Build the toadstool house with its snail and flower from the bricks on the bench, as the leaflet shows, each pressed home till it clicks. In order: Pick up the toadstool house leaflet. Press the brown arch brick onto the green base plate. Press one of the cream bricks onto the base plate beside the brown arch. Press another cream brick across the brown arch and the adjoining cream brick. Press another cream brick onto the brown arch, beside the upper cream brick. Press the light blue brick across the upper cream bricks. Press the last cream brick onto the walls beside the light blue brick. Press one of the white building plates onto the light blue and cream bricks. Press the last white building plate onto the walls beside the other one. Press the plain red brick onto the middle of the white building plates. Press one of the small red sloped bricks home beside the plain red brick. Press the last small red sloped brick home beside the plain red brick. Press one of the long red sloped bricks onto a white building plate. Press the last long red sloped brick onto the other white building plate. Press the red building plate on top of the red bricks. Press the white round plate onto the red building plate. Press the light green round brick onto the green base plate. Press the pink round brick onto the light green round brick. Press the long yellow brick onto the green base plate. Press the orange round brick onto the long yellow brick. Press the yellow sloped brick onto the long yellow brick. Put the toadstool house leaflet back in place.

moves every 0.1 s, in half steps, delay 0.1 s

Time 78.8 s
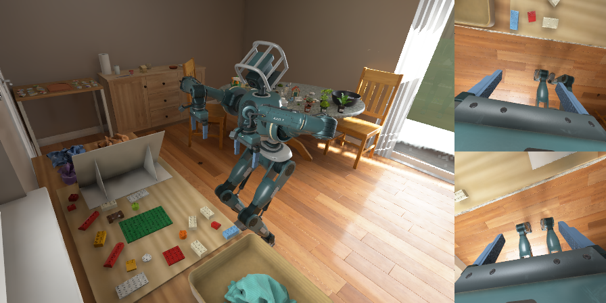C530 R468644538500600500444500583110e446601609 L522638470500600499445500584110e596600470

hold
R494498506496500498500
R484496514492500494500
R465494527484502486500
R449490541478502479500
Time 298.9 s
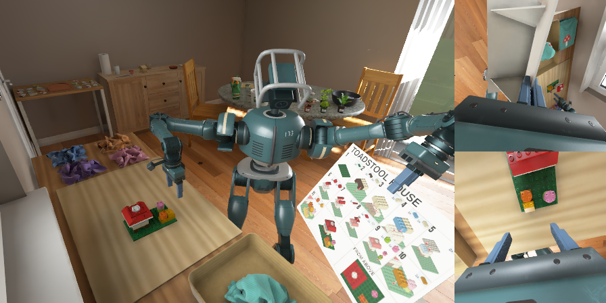C530 R452670456499600499440501580084e421625525 L609603378451587492414450486003e652588448

R535490523
R516496510
hold
hold
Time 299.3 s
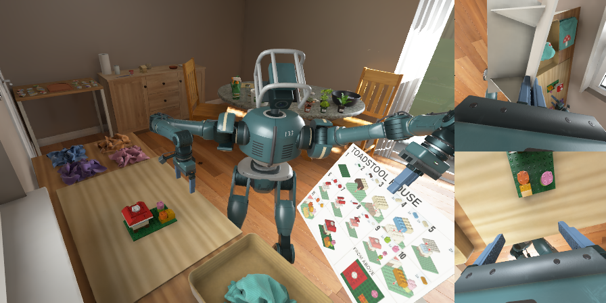C530 R460667462499600500440500580110e421625525 L609603378451587492414450486003e652587448

hold
B499498496
B495493483
B490486466
B485480450
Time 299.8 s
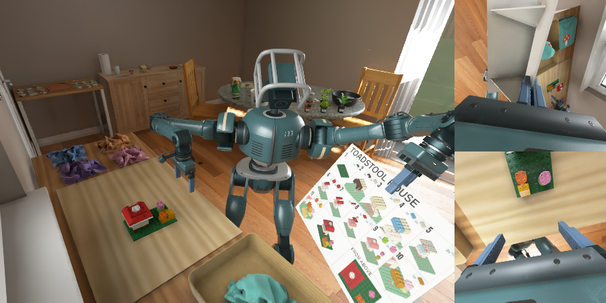C530 R459667464499600500441499581110e420625528 L606603377450587493414450487003e650587447

B481476439
B479473433
B479473432
B481475438
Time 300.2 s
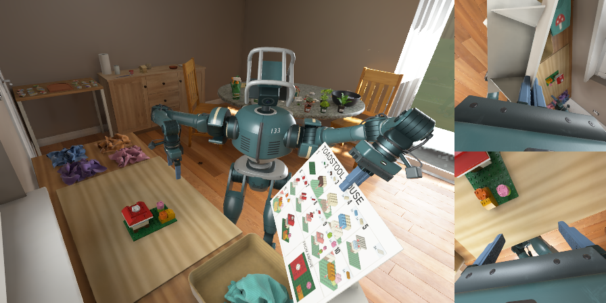C530 R440667494500600500458500591110e414625569 L567603381450587502413450504003e621587440

B485480449
B490486464
B495493482
B498496490
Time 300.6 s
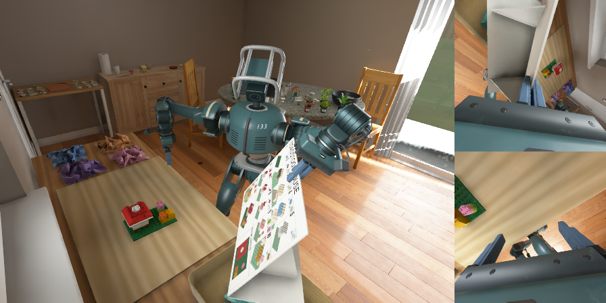C530 R430667517500600500471500596110e415625591 L541602388451587509415450516003e605587439

B498492482
B495484465
B492476449
B491470438
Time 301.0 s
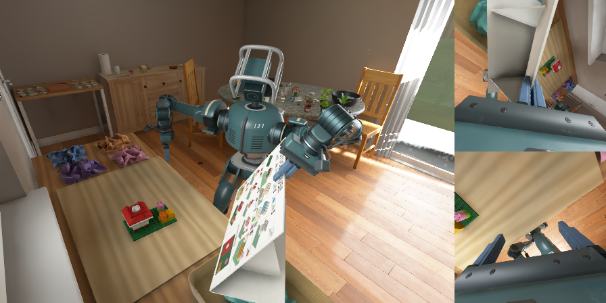C530 R426667528499600500477500597110e416625606 L527603390452587513416450522003e592587438

B490468433
B490469434
B491472440
B493477450
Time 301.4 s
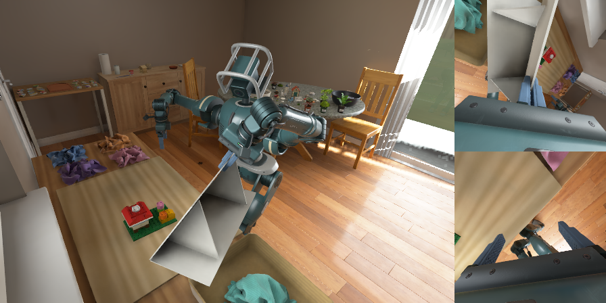C530 R417667557500600500494500600110e420625631 L493603404455587521421450536003e569587439

B495483465
B497491482
B499495490
B501493483
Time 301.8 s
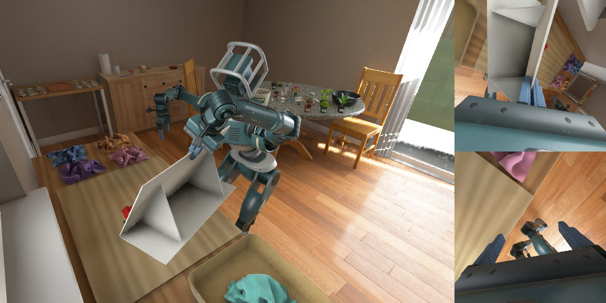C530 R414667576500600500506500600110e425625650 L473602416457587525426450545003e551587442

B502484467
B502476452
B501470442
B501468436
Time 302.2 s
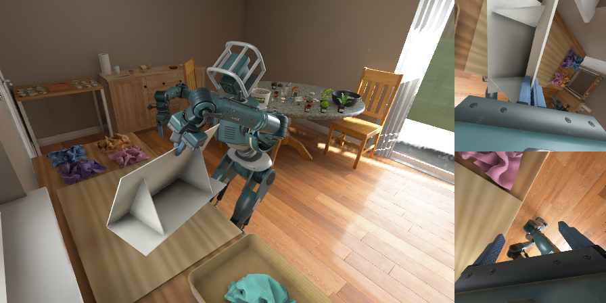C530 R411667589500600500514500599110e428625661 L457603424459587529430450551003e537588444

B501468436
B501470440
B501474449
B501481462
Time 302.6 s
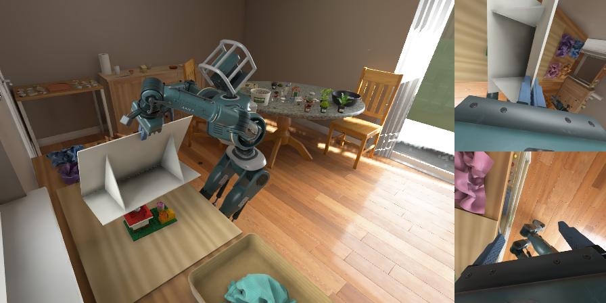C530 R410667619500600500532500595110e440625687 L424603449466587536440450563003e507587453

B501489477
hold
hold
hold
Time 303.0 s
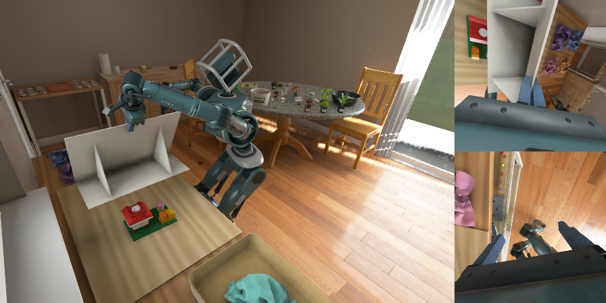C530 R411667632500600500539500592110e446625697 L411603461469587539445450567003e494587459

hold
hold
hold
hold
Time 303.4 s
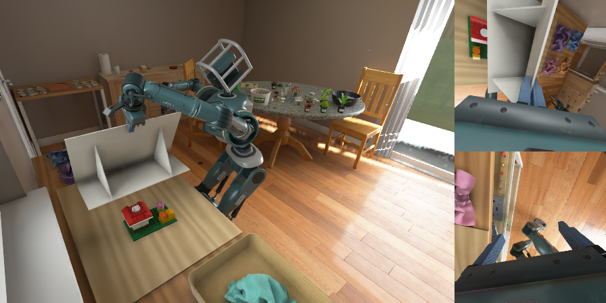C530 R411667631500600500539500592110e446625697 L412603460468587539445450567003e495587458

L492506514
L479514532
L463524555
L450532575
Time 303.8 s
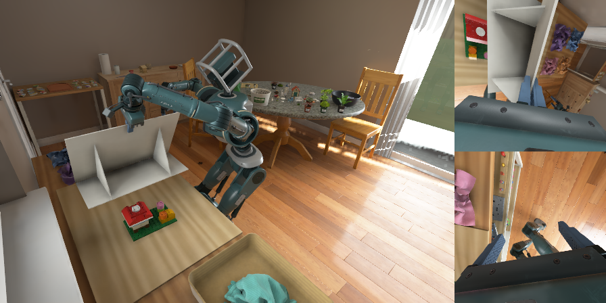C530 R411667631500600500539500592110e446625697 L409605465468587538445450567003e494588458

L442542591e468498517
L436548598e457496525
L434550600
L434556600
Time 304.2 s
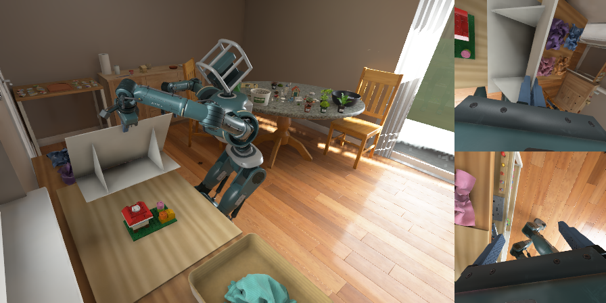C530 R411667631500600500539500592110e446625697 L396614484468587538445450567003e488588462

L440568593
L446582583e449518527
L461590559e462520517
L475588537
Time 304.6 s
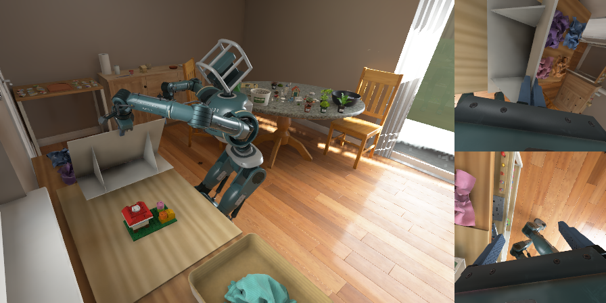C530 R411667631500600500539500592110e446625697 L384630503468586539446450567003e476591467

L488570518
L496550508
L500528502
L502516498
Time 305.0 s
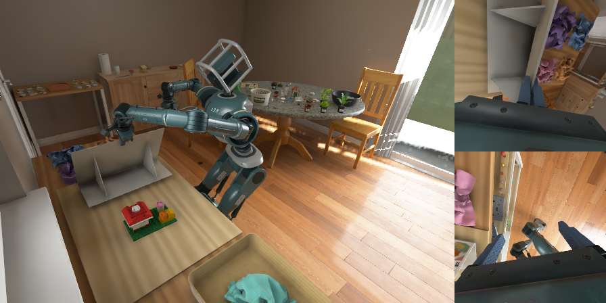C530 R411667631500600500539500592110e446625697 L381644507468586539446450567003e472596468

hold
hold
hold
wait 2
L500500502
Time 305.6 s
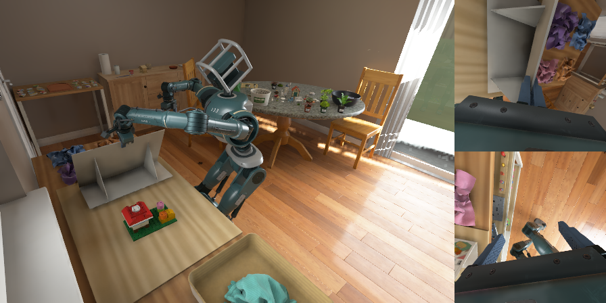C530 R411667631500600500539500592110e446625697 L382645506468587539445450567003e472597467

L500506502
L500510500
L500510498
L500508500
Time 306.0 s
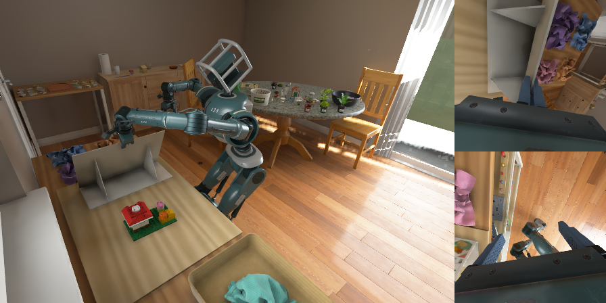C530 R411667631500600500539500592110e446625697 L381647507468587539445450567003e472598467

L502506500
L500498500
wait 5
L502500500500498498540
L502498500500498498540
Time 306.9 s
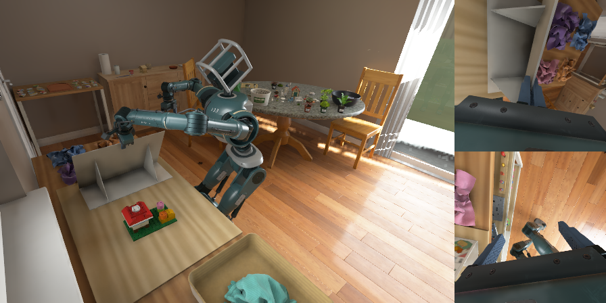C530 R411667631500600500539500592110e446625697 L381647507468586539445450567003e472598467

L502490500500500498540
L500480500500500500540
L500462500500500500540
L500446500500500500540
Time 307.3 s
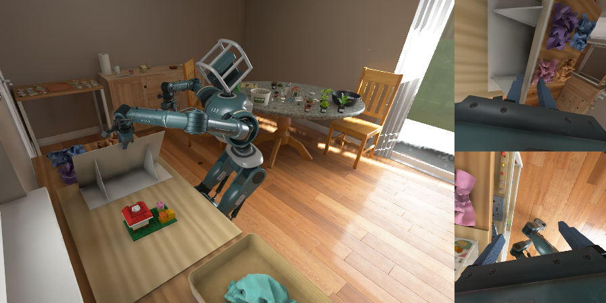C530 R411667631500600500539500592110e446625697 L382644507468587538445450567034e472597467

L500430500500500500540
L500426500500500500540e500470520
L500432502500500500540
L500448502500500500540
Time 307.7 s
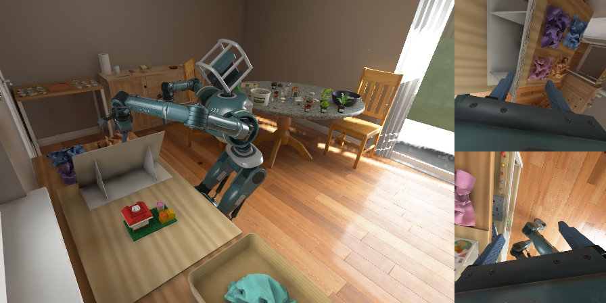C530 R411667631500600500539500592110e446625697 L382630506468587538445450567070e472593470

L500472500500500500535
hold
hold
hold
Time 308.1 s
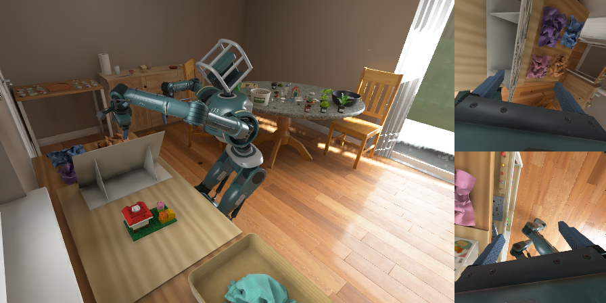C530 R411667631500600500539500592110e446625697 L382625507469587538445450567106e472590472

hold
hold
hold
hold
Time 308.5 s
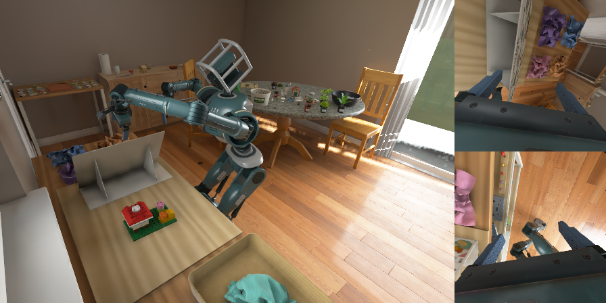C530 R411667631500600500539500592110e446625697 L382625507469587538445450567110e472590472

hold
hold
hold
hold
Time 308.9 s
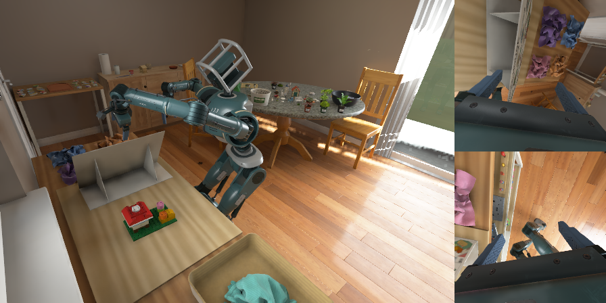C530 R411667631500600500539500592110e446625697 L382625507469587538445450567110e472590472

done
